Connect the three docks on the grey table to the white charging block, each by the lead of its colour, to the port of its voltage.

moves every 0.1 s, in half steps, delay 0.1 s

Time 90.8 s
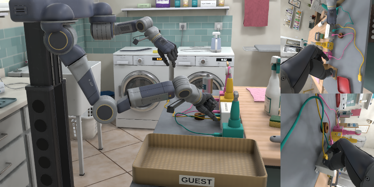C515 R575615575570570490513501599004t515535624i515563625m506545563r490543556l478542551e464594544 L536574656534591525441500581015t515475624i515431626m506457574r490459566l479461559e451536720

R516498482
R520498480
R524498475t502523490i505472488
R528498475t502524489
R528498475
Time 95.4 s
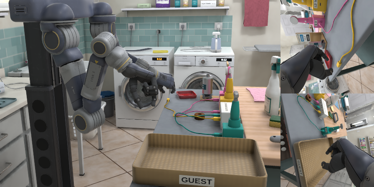C515 R503578510518591462590500543016t515525624i515569626m507544574r490540566l479539560e450599535 L533612669514570570402500520015t515475624i515431626m506457574r490459566l479461559e466567708

hold
hold
L499504506
L499512514
L500526518
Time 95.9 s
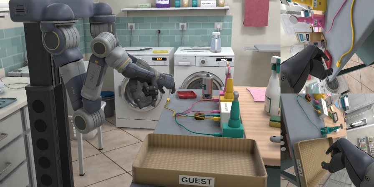C515 R503578509518591462590500543016t515525624i515569626m507544574r490540566l479539560e450599535 L533613670514570570402500520015t515475624i515431626m506457574r490459566l479461559e465567708

L500538516
L499538508498500500500
L500530502
L500522500
L498516500
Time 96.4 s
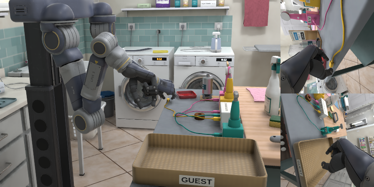C515 R503578510518591462590500543016t515525624i515569626m507544574r490540566l479539560e450599535 L534622672514570570402500520015t515475624i515431626m506457574r490459566l479461559e463567709

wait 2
L498500500i500501500
hold
Lt500496501i501506500
hold
Lt500496500i501507499
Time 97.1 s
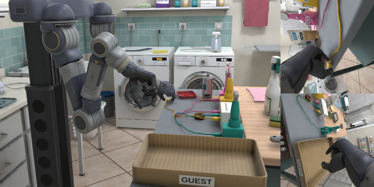C515 R503578509518591462590500543016t515525624i515569626m507544574r490540566l479539560e450599535 L534623672514570570402500520013t515473625i515433626m506457574r490459566l479461559e463567708

Lt500494500i501508500
Lt500494500
Li501507500
Lt500495500i501509499
Lt500498499i501507498
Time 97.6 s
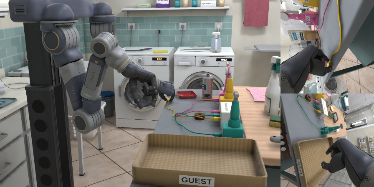C515 R503578509518591462590500543016t515525624i515569626m507544574r490540566l479539560e450599535 L534623672514570570402500520003t515466625i515439627m506456574r490459566l479461559e463567708

Lt501488496i503515495m500500499r500500499l500500499
Lt502477491i504524490m500500497r500500497l500500497
Lt503470487i506530486l501500497
Li503530485m500500497r500500497
Lt507473488i501531484m500500497r500500497l501499498
